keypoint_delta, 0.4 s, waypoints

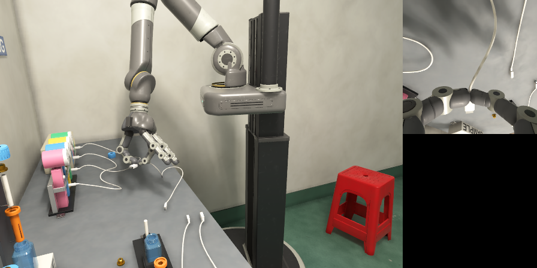R -227 349 862, -5 93 -36, 95 -7 -31, 0, tips 0 -12 158, 30 126 156, 0 9 162, -30 126 155. Base. Camera 462, -1 28 96, 100 4 0

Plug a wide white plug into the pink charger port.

R433467631462490499455489486t500508495i500500500m500486492r500500500 B500500500
